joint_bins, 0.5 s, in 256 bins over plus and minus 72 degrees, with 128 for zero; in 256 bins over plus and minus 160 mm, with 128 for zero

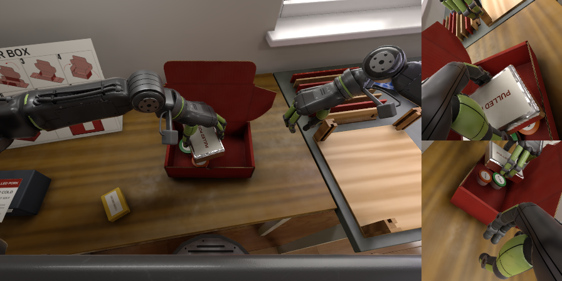R joints 65 63 -70 97 111 -70 -62, 435 -252 943, -1 0 -100, 4 100 0, 21, tips 15 28 124, 24 64 125, 7 65 125, -10 40 66, -21 39 60. L joints 72 38 -85 114 72 -53 4, 406 19 928, 0 0 -100, -32 95 0, 84, tips 15 3 125, 24 -97 126, 6 -96 125, -11 -43 56, -22 -42 51. Torso joints 452. Base. Head 0 57. Camera 93 -1 1407, 54 0 -84, 0 -100 0

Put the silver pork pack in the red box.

128 128 128 128 128 128 128 56 128 128 128 128 128 128 128 128 128 128 128 128 128 128 128 123 105 123 98 144 133 90 186 128 128 128 128 128 128 128 128 128 128 128 128 128 128 128 128 128 128 128 128 128
